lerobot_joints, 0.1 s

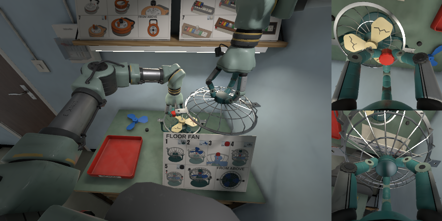R joints 137 21 -115 90 -81 105 -62, 466 -102 1330, 0 0 -100, -6 -100 0, 41, tips 0 -29 146, 24 14 145, -25 14 145. L joints 101 18 -105 79 -108 92 169, 585 78 1105, 8 -2 -100, -73 68 -7, 26, tips 0 21 145, 18 -11 145, -18 -11 145. Torso joints 496. Base. Head 13 41. Camera 110 18 1539, 74 17 -66, 22 -98 0
{"right_j1.pos": 136.5, "right_j2.pos": 21.3, "right_j3.pos": -115.4, "right_j4.pos": 90.3, "right_j5.pos": -80.8, "right_j6.pos": 104.8, "right_j7.pos": -61.7, "right_grip.pos": 29, "right_thumb_x.pos": 0.0, "right_thumb_y.pos": -28.7, "right_thumb_z.pos": 146.1, "right_index_x.pos": 24.1, "right_index_y.pos": 14.1, "right_index_z.pos": 145.2, "right_middle_x.pos": -25.1, "right_middle_y.pos": 13.6, "right_middle_z.pos": 145.3, "left_j1.pos": 101.1, "left_j2.pos": 18.1, "left_j3.pos": -105.2, "left_j4.pos": 79.0, "left_j5.pos": -108.4, "left_j6.pos": 92.5, "left_j7.pos": 168.6, "left_grip.pos": 18, "left_thumb_x.pos": 0.0, "left_thumb_y.pos": 20.8, "left_thumb_z.pos": 145.4, "left_index_x.pos": 18.2, "left_index_y.pos": -10.6, "left_index_z.pos": 145.0, "left_middle_x.pos": -18.5, "left_middle_y.pos": -10.7, "left_middle_z.pos": 145.1, "t1.pos": 495.6, "forward.pos": 0.0, "left.pos": 0.0, "turn_left.pos": 0.0, "pan.pos": 12.8, "tilt.pos": 40.7}

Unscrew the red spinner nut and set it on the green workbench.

{"right_j1.pos": 136.6, "right_j2.pos": 21.2, "right_j3.pos": -115.4, "right_j4.pos": 90.1, "right_j5.pos": -80.8, "right_j6.pos": 104.9, "right_j7.pos": -61.8, "right_grip.pos": 18, "right_thumb_x.pos": 0.0, "right_thumb_y.pos": -1.7, "right_thumb_z.pos": 134.0, "right_index_x.pos": -9.0, "right_index_y.pos": -4.8, "right_index_z.pos": 123.2, "right_middle_x.pos": 8.9, "right_middle_y.pos": -7.5, "right_middle_z.pos": 121.3, "left_j1.pos": 100.5, "left_j2.pos": 30.4, "left_j3.pos": -107.2, "left_j4.pos": 99.1, "left_j5.pos": -114.3, "left_j6.pos": 86.4, "left_j7.pos": 168.0, "left_grip.pos": 8, "left_thumb_x.pos": 0.0, "left_thumb_y.pos": -1.2, "left_thumb_z.pos": 133.4, "left_index_x.pos": -6.8, "left_index_y.pos": 6.4, "left_index_z.pos": 128.0, "left_middle_x.pos": 7.5, "left_middle_y.pos": 4.3, "left_middle_z.pos": 127.1, "t1.pos": 495.6, "forward.pos": -0.2, "left.pos": 0.0, "turn_left.pos": 0.0, "pan.pos": 12.7, "tilt.pos": 40.7}
